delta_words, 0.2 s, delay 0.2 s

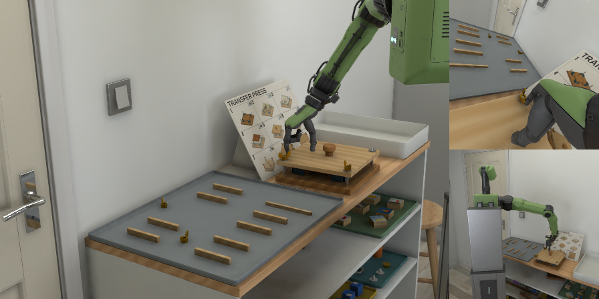R 220 667 2010, 8 99 -7, -99 6 -16, 41, tips 15 8 125, 14 85 125, 6 44 74, -10 40 66. Base. Camera 766, -1 31 95, 100 2 0

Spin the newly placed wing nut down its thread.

R left 2 up 12 away 4 tipnear 1 ccw 3 close 2t500500500i502497500m500500500r500500499 B500500500
